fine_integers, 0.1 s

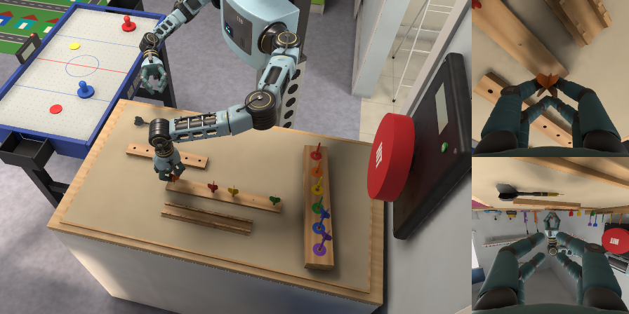R 452 -51 121, 33 92 -19, -94 34 0, 15, tips 18 -16 131, 19 16 131, -19 16 131, -19 -16 131. L 568 297 60, 0 0 -100, 100 -1 0, 0, tips 18 6 130, 19 -10 131, -19 -4 130, -19 5 130. Base. Camera 753 1015 1142, -31 -50 -81, -85 53 0
45226,-5145,12052,-10574,15111,8794,1538,1818,-1569,13134,1857,1589,13134,-1857,1641,13136,-1857,-1612,13132,56832,29749,6036,-22283,-22128,17,0,1832,596,12988,1857,-979,13080,-1857,-386,12998,-1857,504,12979,0,0,0

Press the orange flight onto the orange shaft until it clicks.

45230,-5159,12048,-10571,15109,8793,1548,1817,-1575,13132,1857,1597,13141,-1857,1630,13163,-1857,-1611,13147,55151,31223,7966,-22267,-22132,33,0,1836,-2596,10685,1857,3615,8804,-1857,3835,8745,-1857,-3563,9001,-1,-1,0
